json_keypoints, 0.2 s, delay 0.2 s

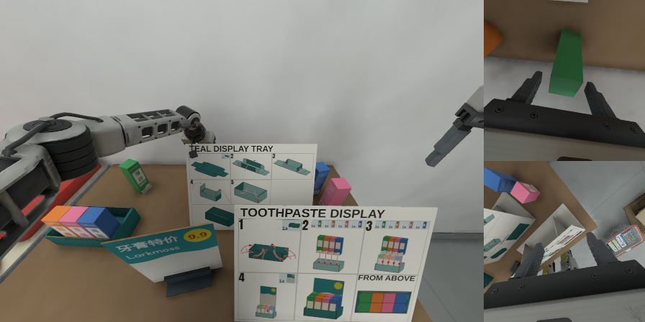R 331 -387 1167, 0 0 -100, -50 -86 0, 75. L 671 151 945, 40 -7 -91, 18 98 0, 76. Base. Head 0 40. Camera 125 0 1353, 77 0 -64, 0 -100 0
{"right": {"points": [330.9, -387.3, 1287.1, 355.0, -346.3, 1167.1, 306.9, -428.4, 1167.1]}, "left": {"points": [623.1, 160.1, 1054.4, 679.7, 198.7, 944.9, 662.9, 104.3, 944.9]}, "base": [0.0, 0.0, 0.000], "head": [0.000, 0.699]}

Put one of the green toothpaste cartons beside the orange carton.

{"right": {"points": [330.8, -387.3, 1287.1, 354.9, -346.3, 1167.1, 306.9, -428.4, 1167.1]}, "left": {"points": [623.3, 159.8, 1054.2, 677.1, 181.3, 944.7, 666.4, 121.3, 944.7]}, "base": [-0.1, 0.0, 0.000]}
